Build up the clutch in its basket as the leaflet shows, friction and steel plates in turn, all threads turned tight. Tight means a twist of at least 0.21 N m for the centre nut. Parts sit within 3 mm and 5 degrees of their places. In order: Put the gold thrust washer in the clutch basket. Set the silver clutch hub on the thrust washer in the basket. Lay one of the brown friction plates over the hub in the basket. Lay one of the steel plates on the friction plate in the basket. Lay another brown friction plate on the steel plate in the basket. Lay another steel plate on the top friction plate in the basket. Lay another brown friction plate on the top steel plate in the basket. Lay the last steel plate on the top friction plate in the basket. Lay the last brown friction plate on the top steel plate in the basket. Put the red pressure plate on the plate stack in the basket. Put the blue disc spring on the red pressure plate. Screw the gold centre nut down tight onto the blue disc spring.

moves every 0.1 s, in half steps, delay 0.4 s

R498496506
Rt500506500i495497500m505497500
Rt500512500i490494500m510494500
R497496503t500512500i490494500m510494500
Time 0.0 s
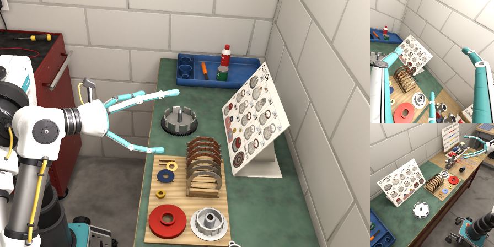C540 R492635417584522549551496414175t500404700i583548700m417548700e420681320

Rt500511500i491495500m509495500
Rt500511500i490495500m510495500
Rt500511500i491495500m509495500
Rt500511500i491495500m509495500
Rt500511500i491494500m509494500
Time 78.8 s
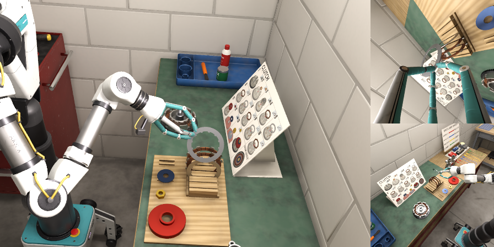C540 R518686458579561503474529592013t500503695i514511700m486510700e418690391

R472510586472466487500
R472514586470466485500
R475520586470466485500
R474524583470466485500
R474530583470466485500
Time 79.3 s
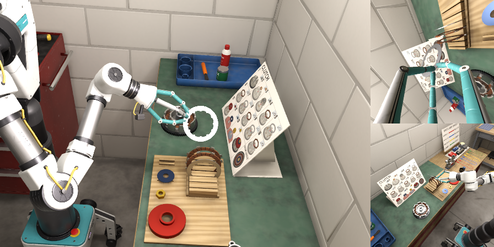C540 R514684475583554511458550576013t500503695i514511700m486510700e424689395

R474532580472466487500
R475536579473466485500
R477538577472466484500
R477542577470466485500
R478542576470466485500
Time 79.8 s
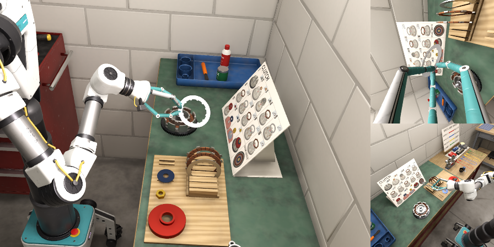C540 R508688494585549521448570549013t500503695i514511700m486510700e428688399

R478546573472466487500
R478548570470466485500
R479552569470466485500
R480554564472468487500
R484552557475470487500
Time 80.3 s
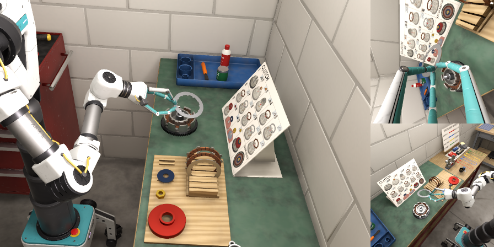C540 R503698514583545533448584515013t500503695i514511700m486510700e432687403

R487546544479476490500
R491536529485480493500
R494522516490488497500
hold
hold
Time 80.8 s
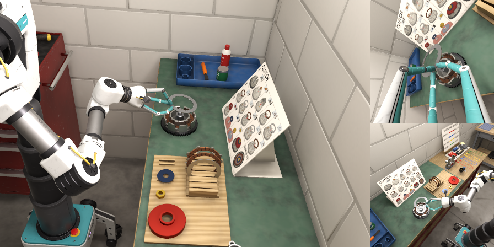C540 R499709527579545542456589487013t500503695i514511700m486510700e437685408

hold
R499498502
hold
hold
R499514502499498502500
R499530502496498505500
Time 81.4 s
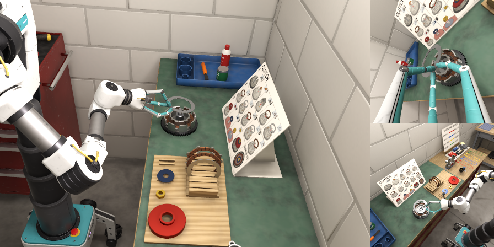C540 R498714531577546545461589477013t500503695i514511700m486511700e438684409

R500544500495496506500
R500546503495496506500
R499542502
R499536502
R497528503
R497520503
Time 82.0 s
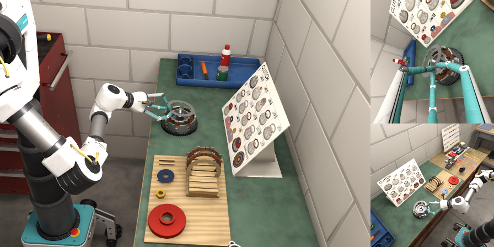C540 R499720531575549546459587474013t500503695i514511700m486511700e438685409

R497510503
hold
hold
hold
R499498502t500501500i500498500m500498500
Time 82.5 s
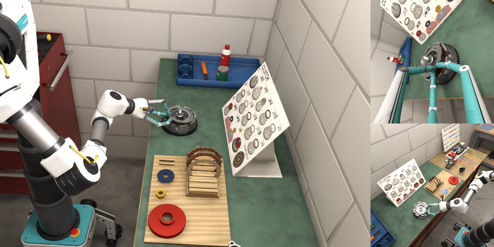C540 R499728531574550546458586473013t500503695i514511700m486511700e436686409

Rt500500501i500500501m500500501
Rt500499500i501500500m499500500
Rt500500499i502500499m498500499
Rt500499499i503500499m497500499
R497498500t500498500i503501500m497500500
R490498497t500486502i505501500m495501500
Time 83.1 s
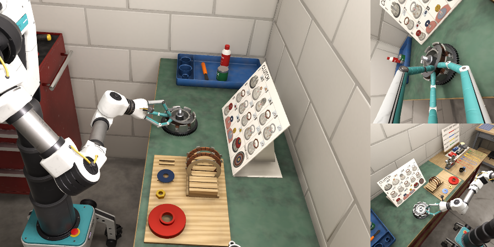C540 R499728531574550546458587473012t500501696i514512701m486512700e436686409

R482496493499500502500t500484503i504499500m495500500
R479492490t500488503m497499500
R479486490496500505500t500495502i500498500
R484478494494500510500t500497501m502499500
R491474498489500517500i498498500m503498500
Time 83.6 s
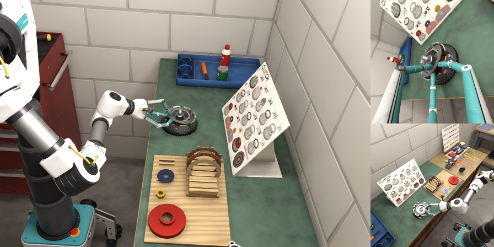C540 R498728531574550546458587473024t500491697i519513700m481513700e436686409

R496476502489500517500i497498500m504498500
R497482503491500514500m503498500
R497490503495500509500
hold
hold
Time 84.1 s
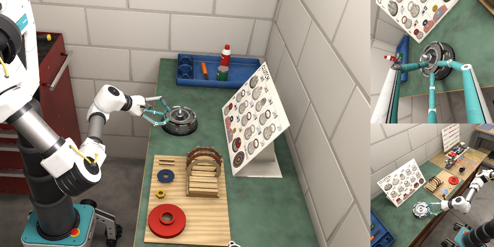C540 R495725528571556544453583470029t500482699i519511700m481511700e438684407

hold
R508498499497494500500
R519498496497486500500
R535500490497478503500
R540506487499472504500
R546508486499468504500
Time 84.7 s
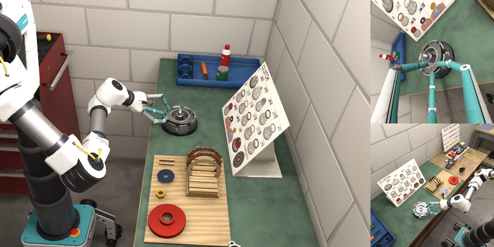C540 R494723529566562542447578467025t500481699i517510700m484510700e441682409

R542512488497468503500
R531514492497474503500
R519514496497482503500
R507514498
R502512501
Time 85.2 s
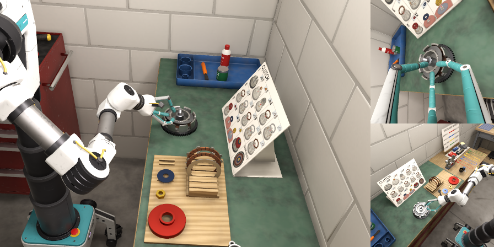C540 R501725527558564551452577458025t500481699i517510700m484510700e445674401

R499510502
hold
hold
hold
R496486502
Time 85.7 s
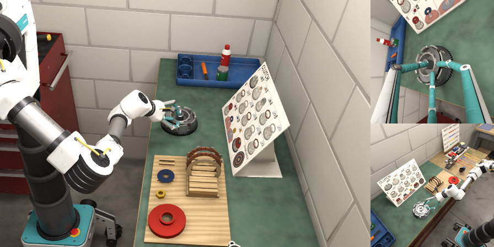C540 R505728526550566557457575451025t500481699i517510700m484510700e448668397

R496472499498498499500
R495464488491496495500
R493464474482494493500
R495462456472492490500
R496460442465490486500
R498460431460490485500
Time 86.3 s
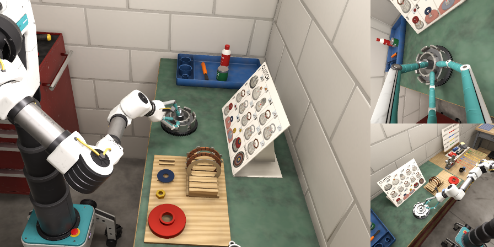C540 R505727526549566557457575451025t500481699i517510700m484510700e449667397

R501462425458490485500
R502466423458488485500
R505466423456488484500
R508470423457488482500e509442476
R508470423459488484500e505448478
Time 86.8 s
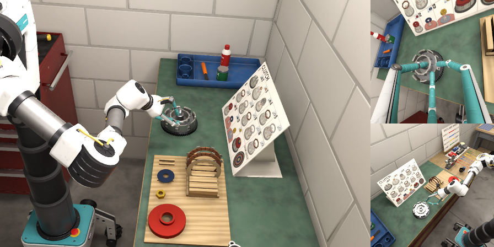C540 R505719515552572546467567434025t500481699i517510700m484510700e454655393

R508474423458490485500
R510472422458490485500
R510476422456488484500
R513480422457488482500
R516484425459490484500
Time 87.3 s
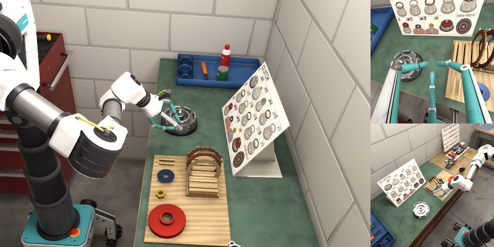C540 R506713498558576529479548415025t500481699i517510700m484510700e458641388

R518490429462490486500
R520496446468492489500
R518502463476494491500
R513504482487496494500
hold
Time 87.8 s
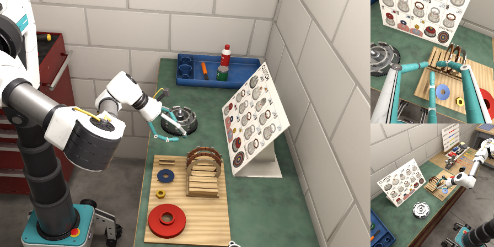C540 R510708476566574508493517402025t500481699i517510700m484510700e458630384

hold
R497498503
hold
R500502503t500497500i502501500m498501500
R510512503t500493500i506503500m494503500
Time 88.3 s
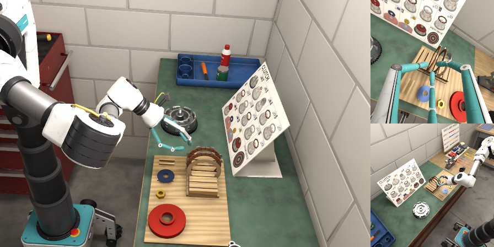C540 R514708468571571499498501400025t500481699i517510700m484510700e458628383

R523524504497500500500
R530532502
R530532502m499501500
R526526501
R520518501
R512510502
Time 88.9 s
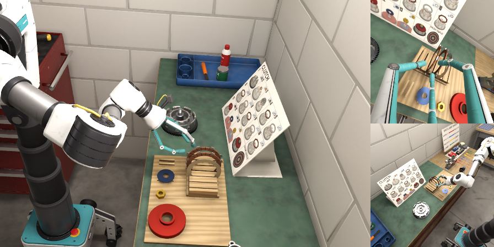C540 R516710468571571499498500400037t500475699i522512700m479512700e458628384

hold
hold
hold
Rt500511501i491495500m509495500
Rt500514499
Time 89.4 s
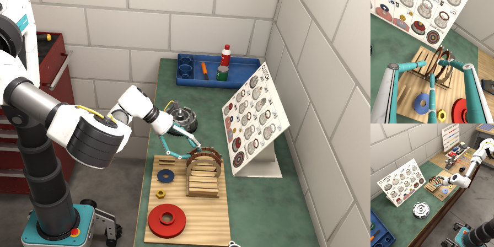C540 R522716467571571499498500400039t500474699i523513700m478513700e459631386

Rt500516498
Rt500517496
Rt500515497
Rt500515496
Rt500517494i499497499m501496499
Rt500519492i498493498m501493499
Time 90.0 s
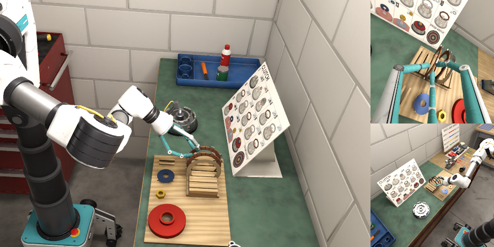C540 R522716467571571499498500400017t500489698i514508700m486508700e459631386

Rt500521490i498488497m502489498
Ri497484496m502485497
Ri497480495m503482496
Ri495479495m504480495
hold
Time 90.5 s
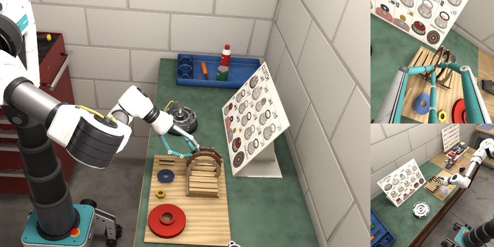C540 R522716468571571499498500400012t500500697i514512700m486512700e459631386

R497494503
R497478503
R497458503
R497434503503502500500
R495424506507504498500
R490426521517510499500
R485440537525514498500
R476460556534518497500
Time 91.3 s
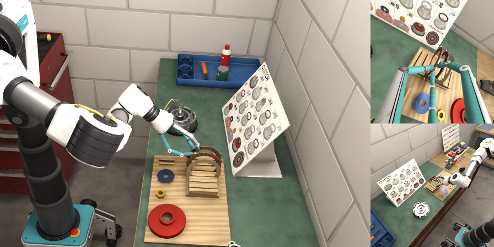C540 R522715467571571498498500400010t500499697i514510700m486509700e459629385

R470476569537520497500
R467488577539522497500
R468496578539522497500
R467504579539522497500
R468508578539522497500
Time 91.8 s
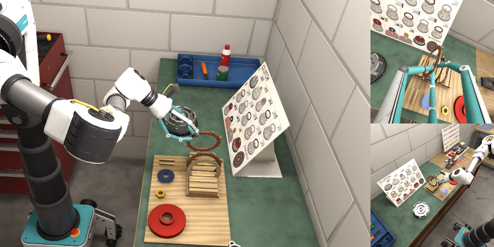C540 R520700473571570503491514401010t500500697i514510700m486510700e459625384

R467510579541522495500
R468512578541522495500
R467514579539520497500
R467516577539520497500
R467518577539522497500
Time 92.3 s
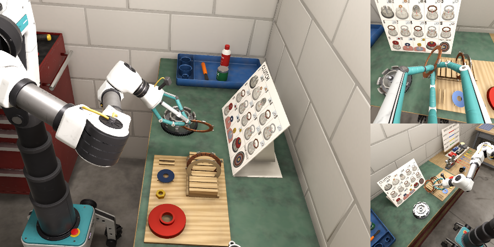C540 R514699488574567511477540411010t500500697i514510700m486510700e461637393

R467520577541522495500
R468522578541522495500
R468526578539522497500
R468528575539522497500
R468530575539520497500
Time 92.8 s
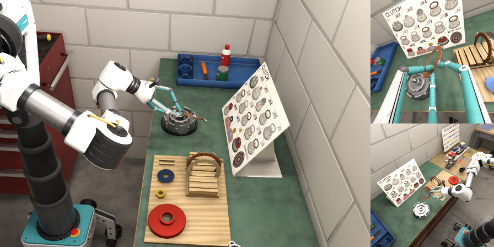C540 R507702508578560518464567435010t500500697i514510700m486510700e461653405

R470532569538520495500
R473532563535518496500
R479532550529516496500
R484528534523512498500
R492518519
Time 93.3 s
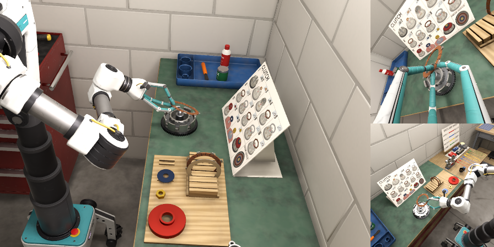C540 R501707523582553521457582462010t500500697i514510700m486510700e455670421

R496506507506502500500
R497500503
hold
hold
R496516502500500494500
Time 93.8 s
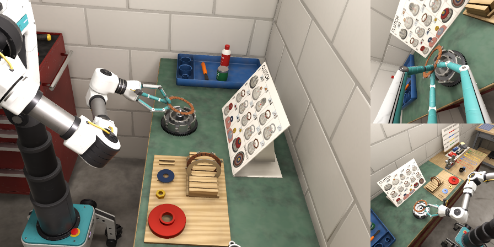C540 R497714534586546522456589489010t500500697i514510700m486510700e448680430

R494534500502500488500
R492552501503500484500
R494554500504498483500
R494550500502498488500
R497540500
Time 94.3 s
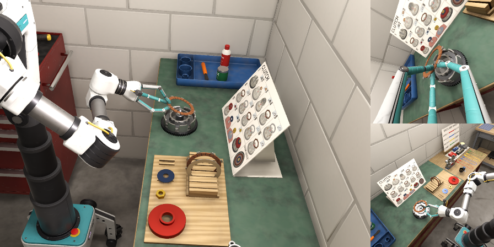C540 R497715535587545522457589489010t500500697i514510700m486510700e447680430

R497528503
R497520503
R497512503
hold
hold
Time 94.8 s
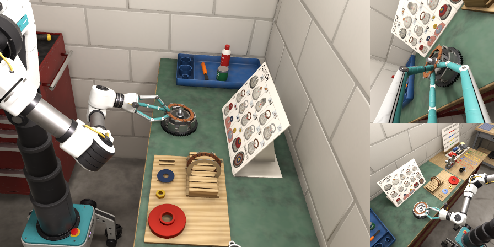C540 R497725534590536523465593491010t500500697i514510700m486510700e443684430

hold
R499498502t500505498i500498500m500499500
Rt500502499i500499500
Rt500499500i501500500m499500500
Rt500499500
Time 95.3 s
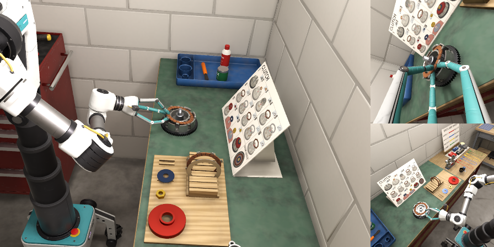C540 R496728534590536523465593491010t500500697i514510700m486510700e442685431

Rt500499500i502500500m498500500
R496498502t500498500i503500500m497500500
R490498499t500492500i506501499m494502499
R481498497t500486501m495501499
R474492497499500502500
R474482497498500506500t500493501
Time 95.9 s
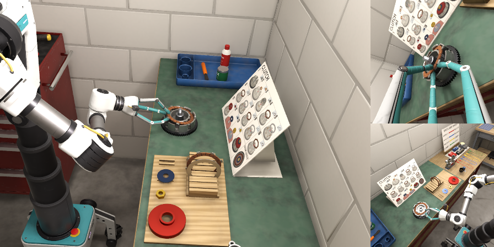C540 R497728534590536523465593491014t500497697i515512700m485512700e442685430

R483474499497502513500t500498501i500499500m500499500
R491470498496502520500t500499501e514486496
R495470496499504520500i498499500m501499500
R496472489504506517500i497498500m502498500
R498474472514514512500i497498500m503498500
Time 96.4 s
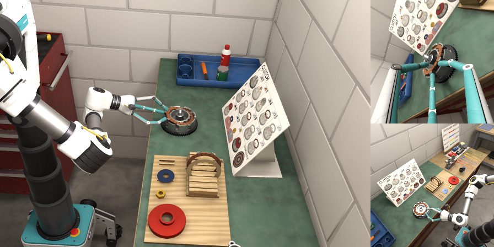C540 R493727534590537523464593490031t500483699i521513699m479513699e442686430

R502472454521522510500i497498500m503498500
R508472441528528508500
R510474435532530509500
R513476432532530509500
R514478431532530509500
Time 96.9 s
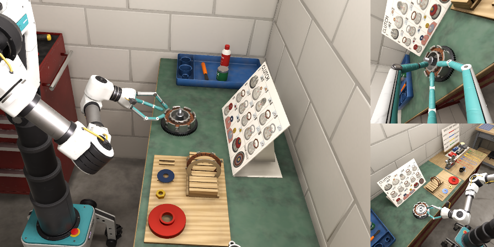C540 R492721530585549520451587496027t500481700i518510699m482510699e443684427

R515478429532532509500
R515480429532532509500
R517480430532532509500e476504454
R517482430532530509500
R517482430532530509500
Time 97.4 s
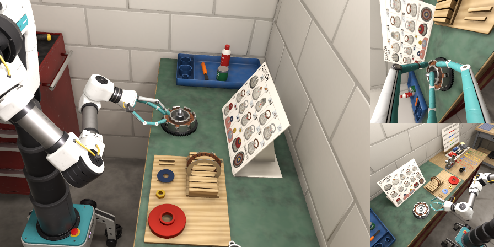C540 R494716514585551513448580528025t500481700i516509699m483510699e438687417

R517484430531530510500
R518484432531532510500
R520484430532532509500
R520486430532532509500
R518486429532530509500
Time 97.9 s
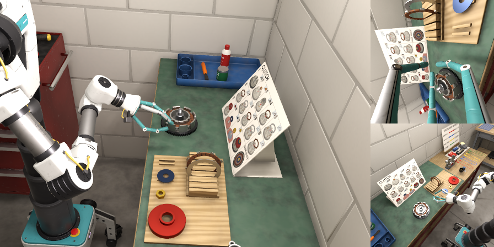C540 R498713498583555506452566559025t500481700i516509699m483510699e432689406

R521486429532530509500
R521486429532530509500
R522486430532532509500
R522488430531532510500
R522488430531530510500e479490459
